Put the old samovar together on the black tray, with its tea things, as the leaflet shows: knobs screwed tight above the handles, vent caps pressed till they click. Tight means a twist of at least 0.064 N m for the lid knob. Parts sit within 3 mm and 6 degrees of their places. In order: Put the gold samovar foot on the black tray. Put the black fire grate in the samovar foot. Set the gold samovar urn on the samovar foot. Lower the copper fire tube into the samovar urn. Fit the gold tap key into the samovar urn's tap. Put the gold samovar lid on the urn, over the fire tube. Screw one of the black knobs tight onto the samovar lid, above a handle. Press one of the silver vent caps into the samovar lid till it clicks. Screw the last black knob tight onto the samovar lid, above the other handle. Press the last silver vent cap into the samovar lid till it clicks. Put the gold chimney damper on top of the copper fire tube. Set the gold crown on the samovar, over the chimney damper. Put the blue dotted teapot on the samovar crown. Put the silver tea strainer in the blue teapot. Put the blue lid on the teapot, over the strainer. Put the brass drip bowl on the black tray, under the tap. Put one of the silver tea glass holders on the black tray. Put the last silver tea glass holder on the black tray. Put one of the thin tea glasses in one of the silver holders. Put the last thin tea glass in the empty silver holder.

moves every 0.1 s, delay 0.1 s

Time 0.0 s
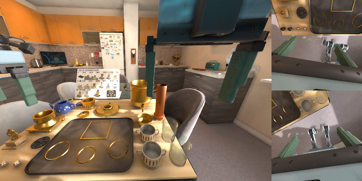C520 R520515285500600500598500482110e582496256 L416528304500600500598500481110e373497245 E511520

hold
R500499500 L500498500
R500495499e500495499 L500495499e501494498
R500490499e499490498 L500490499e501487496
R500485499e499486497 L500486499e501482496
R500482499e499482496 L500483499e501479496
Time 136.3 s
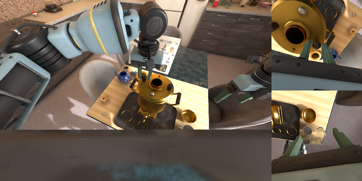C554 R594581298500600500600500502088e645536241 L509575323499600501401499514031e435532306 E500554

L500500500500447500500
L500500500501447500500
L500502500500446500500e500497500
L500500501500446500500
L500499500500447500500
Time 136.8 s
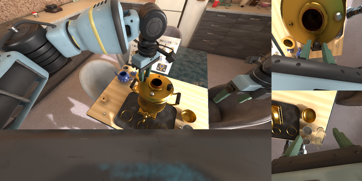C554 R594581298500600500600500502088e645536241 L509575323499600501436500423031e434531306 E500554

L500499499500447500500
L500500500501447500500e499494499
L500500500501447500500
L500500500500447499500
L500500500500447499500e499496500
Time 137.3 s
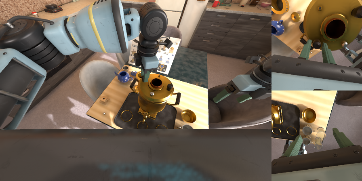C554 R594581298500600500600500502088e645536241 L509575323499600501532501405031e434529306 E500554

L500500500500447500500
L500500500500447500500
L500500500501446500500e500495499
L499500500501446499500
L500500500500447499500e500494499
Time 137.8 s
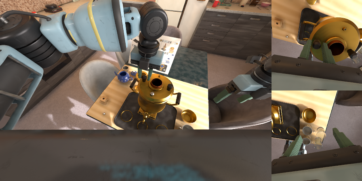C554 R594581298500600500600500502088e645536241 L509575323499600501597502478031e434526305 E500554

L500500501500447499500
L500499500500447500500
L500500500500447500500e501494499
L500500500501447499500
L500500500501447499500e499492498
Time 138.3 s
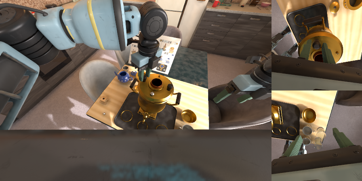C554 R594581298500600500600500502088e645536241 L509575323499600501571500571031e434523305 E500554

L500500500500459500500
L500500500500481500500
L500501500500495500500
hold
L500499500500500500497
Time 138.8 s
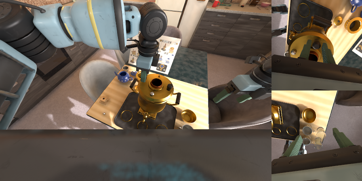C554 R594581298500600500600500502088e645536241 L509575323499600501530499595031e434521304 E500554

hold
L500500500500501500497
hold
L500500500500500500497
hold
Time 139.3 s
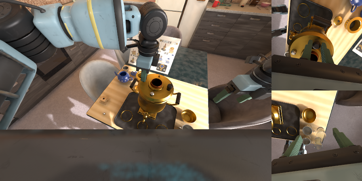C554 R594581298500600500600500502088e645536241 L509575323499600501531499595022e434521304 E500554

L500500500500500500497
hold
L500501500500504500500
L500502500500511500500
L500503500500525500500
L500503500499541500500
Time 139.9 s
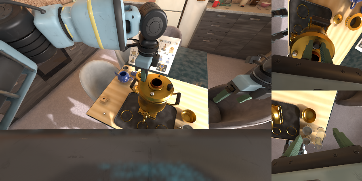C554 R594581298500600500600500502088e645536241 L509575323499600501542499591022e434522305 E500554

L500503500499550501500e500505501
L500503500500554501500
L500502500500554500500
L500502500499554500500
L500502500499554501500e501505501
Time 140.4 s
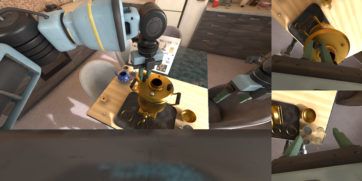C554 R594581298500600500600500502088e645536241 L509575323500600501598500518022e434525305 E500554

L500502500500554501500
L500502500500554501500
L500502500499554501500e499504500
L499502500499554501500
L499502500500554501500
